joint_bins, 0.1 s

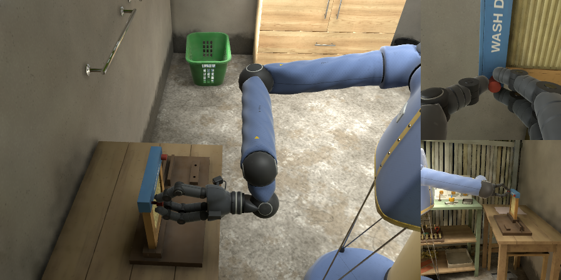R joints 80 -10 -92 100 -64 -99 -27, 734 418 257, 96 27 -3, -3 -1 -100, 5, tips 0 -14 177, 15 12 178, -15 15 178. Torso joints 612. Base. Camera 417 983 1023, 24 -72 -65, -95 -32 0

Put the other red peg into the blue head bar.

129 128 127 127 128 129 129 0 128 128 128 128 128 128 128 128 128 128 128 128 128
